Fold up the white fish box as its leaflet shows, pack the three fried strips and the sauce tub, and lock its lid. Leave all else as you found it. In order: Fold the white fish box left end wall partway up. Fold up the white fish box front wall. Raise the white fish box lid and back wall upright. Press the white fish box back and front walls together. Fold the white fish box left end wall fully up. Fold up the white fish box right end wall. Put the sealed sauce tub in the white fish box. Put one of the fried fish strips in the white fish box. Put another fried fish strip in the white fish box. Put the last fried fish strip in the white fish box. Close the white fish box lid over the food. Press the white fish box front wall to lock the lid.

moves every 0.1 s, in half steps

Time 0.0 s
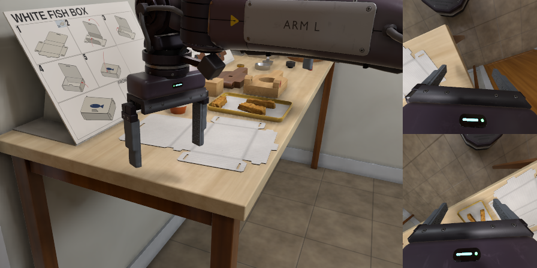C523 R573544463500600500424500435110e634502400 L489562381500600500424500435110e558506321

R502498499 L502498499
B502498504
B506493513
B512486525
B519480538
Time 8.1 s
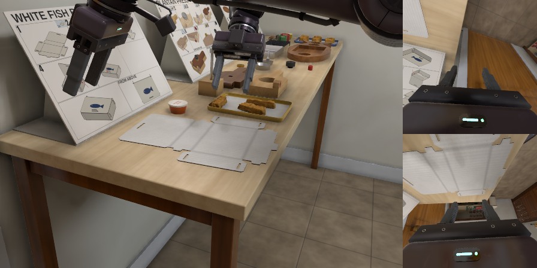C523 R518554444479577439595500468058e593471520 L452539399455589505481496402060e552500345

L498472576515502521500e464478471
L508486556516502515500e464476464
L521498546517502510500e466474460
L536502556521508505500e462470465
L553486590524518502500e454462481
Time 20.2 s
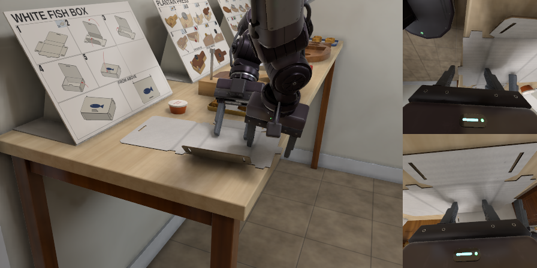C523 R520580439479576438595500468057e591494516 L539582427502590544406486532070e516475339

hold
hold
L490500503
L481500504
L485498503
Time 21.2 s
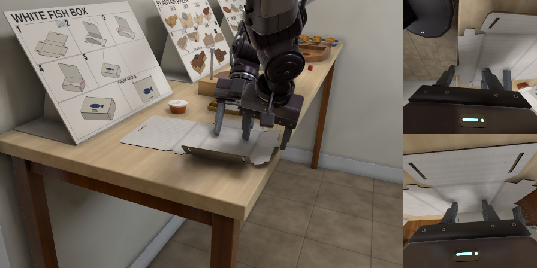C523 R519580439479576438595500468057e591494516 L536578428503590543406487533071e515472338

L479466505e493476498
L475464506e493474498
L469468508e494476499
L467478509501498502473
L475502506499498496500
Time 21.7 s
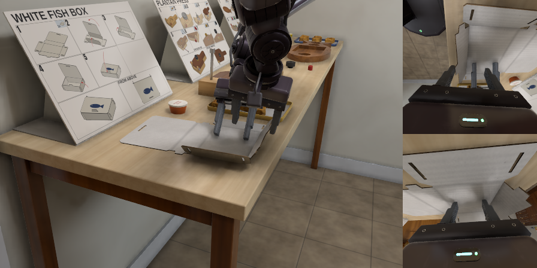C523 R519580439479576438595500468057e591494516 L530570430503590543406488532071e514466338

L487524502496500488460
L499536498495500484460
L505538496495498484460
L504536495497498492460
L505528496499500498473
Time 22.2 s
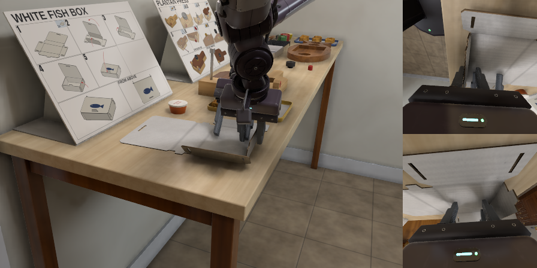C523 R519580439479576438595500468057e591494516 L530579430513591540405500532019e515471341

L503516498
L502504499500500500486
L502502499
L496502501
L497502500
hold
L497508500
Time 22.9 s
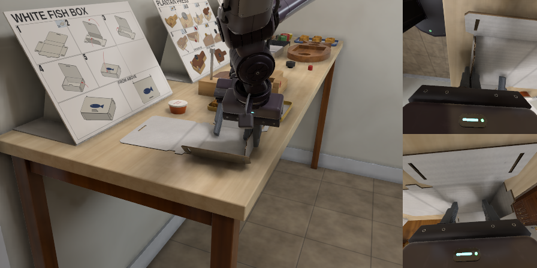C523 R519580439479576438595500468057e591494516 L531580430514591540406500533001e515473341

R506506498503500498505 L497512500
R492480503508500497500 L497514500
R473452514511500495529
R442456530520500493500
R425484540529500489540
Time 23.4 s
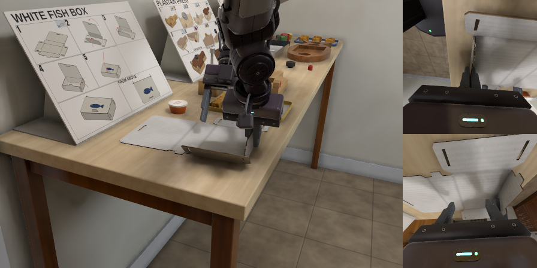C523 R511574443483584448595499468080e586492516 L531580430514591540406500533001e515473341

R417498543532500486537
R419498544532500486500
R419498544532498486500
R421500545532498486500
R423502541533500488500
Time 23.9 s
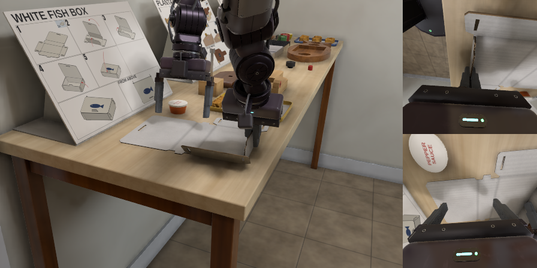C523 R489574456495597475595496468110e561488502 L531580430514591540406500533001e515473341

R430508536533500488500
R450524524533500488500
R473536510533498491500
R490536503521498495500
R498528501507500500500
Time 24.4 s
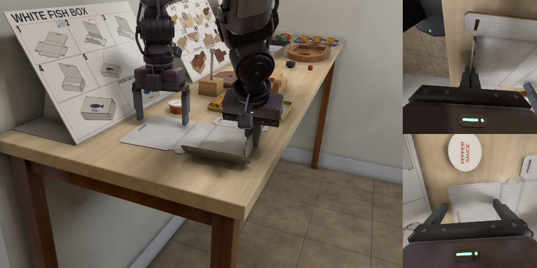C523 R479581460504600498595496468110e543483476 L531580430514591540406500533001e515473342

R504518502
R504506502
hold
hold
R513504498 L499512498
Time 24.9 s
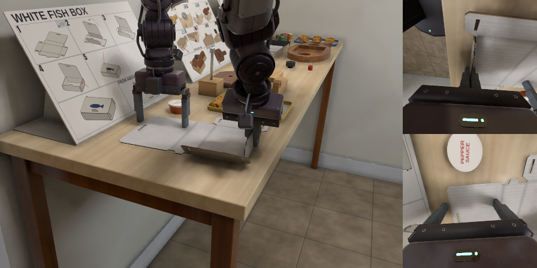C523 R479582460502600499595497468110e543483476 L531580430514591540406500533001e515473342

R521502495 L499510498
R521500495
R518498497
R513494498
R510490497
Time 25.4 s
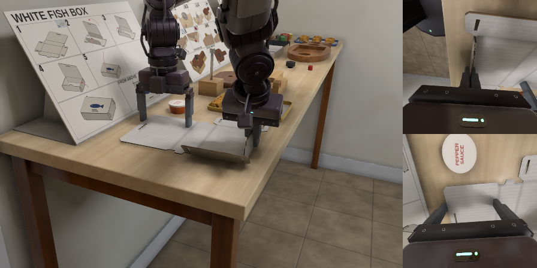C523 R481581460502600499595498468110e545484481 L531580430514591540406500533001e515473341

R500494500
R490500503
R490504503
R502510499
R515508497
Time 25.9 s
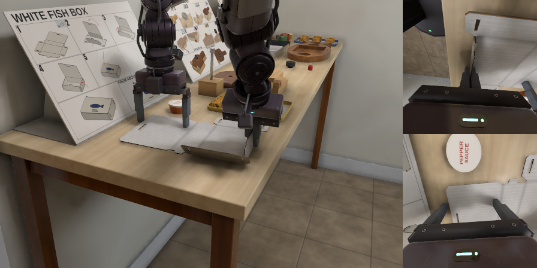C523 R480582460503600499595497468110e543484477 L531580430514591540406500533001e515473341

R521500495
R515490497499500496500
R509476499496500495500
R510456497484500502500
R516436498470500507500
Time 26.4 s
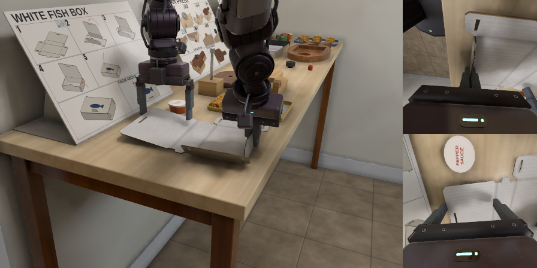C523 R481575459502600491595496468110e546483484 L531580430514591540406500533001e515473342

R529426499464502509500e552492598
R536424499464502511500 Le499500506
R542428494464502511500
R549432492464502509500
R556436489464502509500
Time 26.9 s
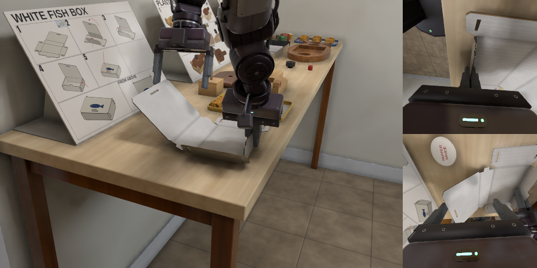C523 R491556458491591460594495467110e564483509 L531580430514591540406500534001e515472342

R562440487463502510500
R568446485463502510500
R571452483465500510500
R573460481471500508500
R570470481479500505500
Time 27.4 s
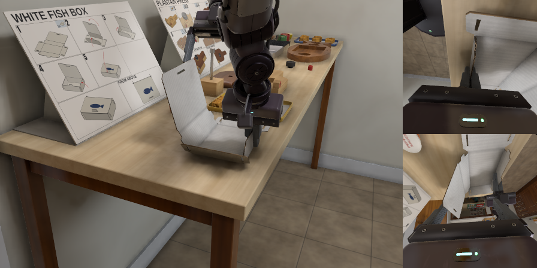C523 R510543453482574436594495468110e589482523 L531580430514591540406500534001e515472342

R566478482488500504500
R560490484
R540522491496500498500
R519556496495500496500
R509580499495500496500
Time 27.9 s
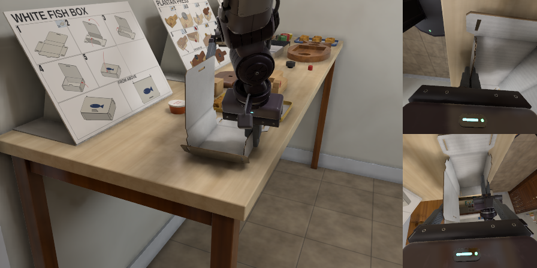C523 R520547451481571432594494468110e600480526 L531580430514591540406500533001e515472342

R507590500496500495500
R510592497499500496500e484532482
R514584495499500496500
R520556493
R526526491502500499500
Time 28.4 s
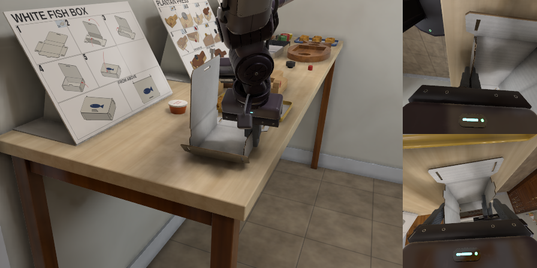C523 R523569450484570430594490468110e598488522 L531580430514591540406500533001e515472342

R520516493504500509500
R509516496507500517500
R499512498507500512500
R491504501
R491500501500500500500
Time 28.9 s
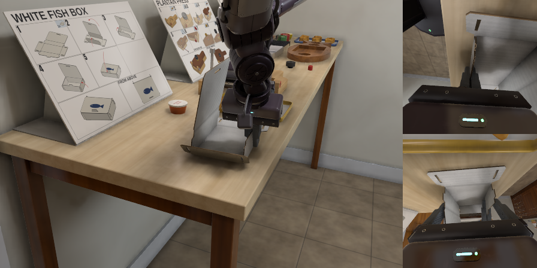C523 R524572450477571433595500468110e601488522 L531580430514591540406500533001e515472342

hold
hold
hold
L499506496
L499502496498498501528
hold
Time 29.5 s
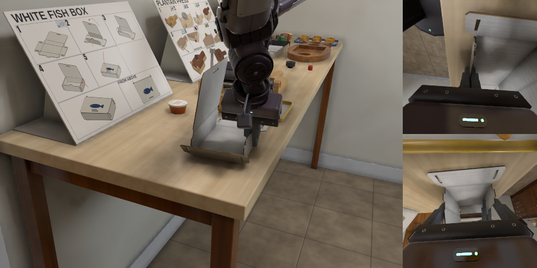C523 R523572450478571433595500468110e601488522 L530580430514591540405500533001e515472342

hold
hold
hold
hold
L502492496
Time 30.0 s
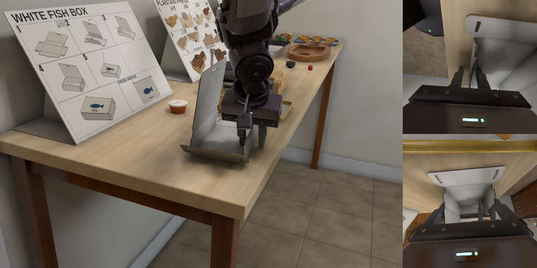C523 R523572450477571433595500468110e601488522 L530580430514591539405500532029e515472342

L497458482
L491424467502498499500
L486428463504486492500
L485454466505474486500
L486476473505468484500e511494450
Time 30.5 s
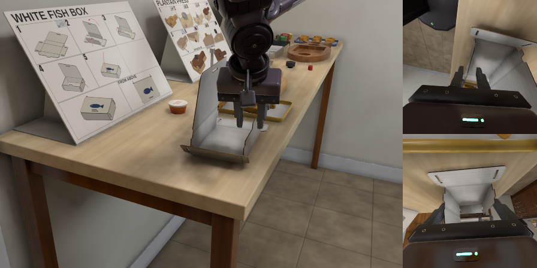C523 R523572450477571433595500468110e601488522 L527566422514589544402506519029e515465329

L486490478505468484500e512502459
L486496481505468484500e515510462
L487498482505468484500e516512461
L487500482507468485500e517512463
L487500482508468484500e519512464
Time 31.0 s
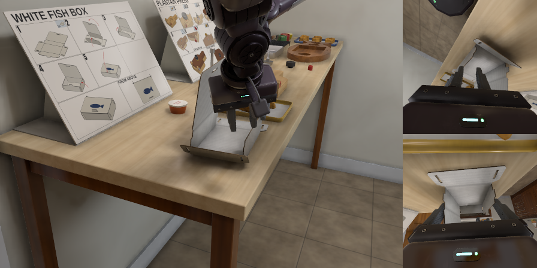C523 R523572450477571433595500468110e601488522 L522565417512584552403521489029e519467318

L486500481507468482500
L486500481505468484500
L484500482507466485500
L486500481507466485500
L486500481505468484500
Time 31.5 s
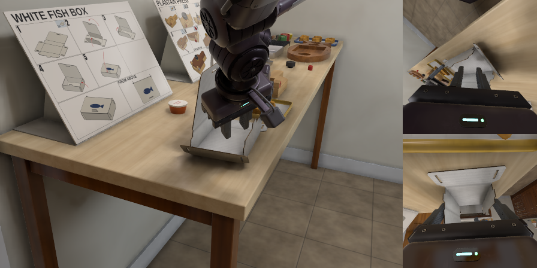C523 R523572450477571433595500468110e601488522 L518565413507579560415536462029e525470308

L486500481505468484500
L486500481505468484500
L484500482507468485500
L486500481507468485500e516504481
L484500482505468484500e514502482
